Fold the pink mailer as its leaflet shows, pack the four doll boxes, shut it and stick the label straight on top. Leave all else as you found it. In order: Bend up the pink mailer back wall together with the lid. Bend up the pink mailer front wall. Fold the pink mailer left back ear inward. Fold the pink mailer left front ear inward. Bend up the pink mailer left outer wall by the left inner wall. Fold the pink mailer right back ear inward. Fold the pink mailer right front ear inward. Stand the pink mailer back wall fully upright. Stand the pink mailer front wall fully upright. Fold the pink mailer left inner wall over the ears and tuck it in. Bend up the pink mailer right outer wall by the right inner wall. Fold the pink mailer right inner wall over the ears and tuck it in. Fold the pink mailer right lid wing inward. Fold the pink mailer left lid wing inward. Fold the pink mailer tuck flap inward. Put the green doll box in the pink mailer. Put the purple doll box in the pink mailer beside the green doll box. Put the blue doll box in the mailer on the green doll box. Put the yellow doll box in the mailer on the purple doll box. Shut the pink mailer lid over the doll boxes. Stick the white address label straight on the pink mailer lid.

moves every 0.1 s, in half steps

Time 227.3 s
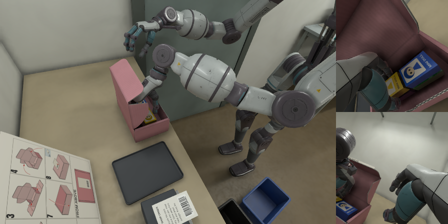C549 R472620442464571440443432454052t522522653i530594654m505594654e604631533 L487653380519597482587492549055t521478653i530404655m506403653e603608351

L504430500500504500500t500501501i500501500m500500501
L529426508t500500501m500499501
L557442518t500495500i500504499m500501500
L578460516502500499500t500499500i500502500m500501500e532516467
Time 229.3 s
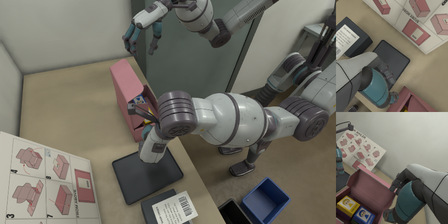C549 R483597406485598488418481446052t522522653i530594654m505594654e573617495 L486638338475561575504423564022t522463653i530421654m506420654e610610346

R499464397527510472500e405394416 L433528478544456480500t500499500i500502500m500502500e435428488
R484474396518508471500e406380439 L436528492537462485500t500495499i500504499e442430491
R474486400514508471500e415372446 L446532526520478492500t500501500i500499500m500501500
R471490402511508469500e429368436 L454534558t500501500i500499500
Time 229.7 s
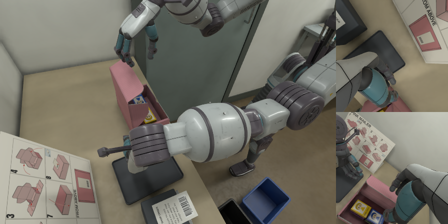C549 R482591383506600506413509451052t522522653i530594654m505594654e553592479 L472644338461543582481410538018t522461653i530423654m506421654e596596346

R471494402511508469500e443364424 L459536575t500494498i500504499m500503499
R475492411509506475500e463376424 L461536579t500499501i500501501m500502500
R485494448503504486500e483430457 L460538581t500497500i500501500m500502500
Re497484493 L466534570t500504501i500498500m500499500
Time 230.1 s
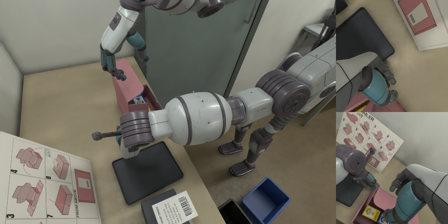C549 R478589367525596514414528457052t522522653i530594654m505594654e544566463 L463652354461543581481410539016t521460653i530424654m506423654e590594355

L481520544t500502500i500499500m500499500
hold
hold
hold
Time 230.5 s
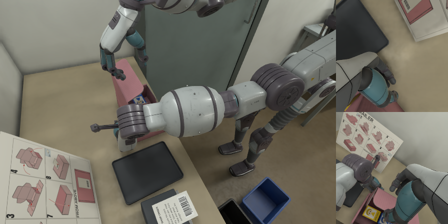C549 R478590368525596513414528457052t522522653i530594654m505594654e544567464 L460654360461544581481410540019t521462653i530422654m506422654e588592358

Lm500501500
hold
L498500501
hold
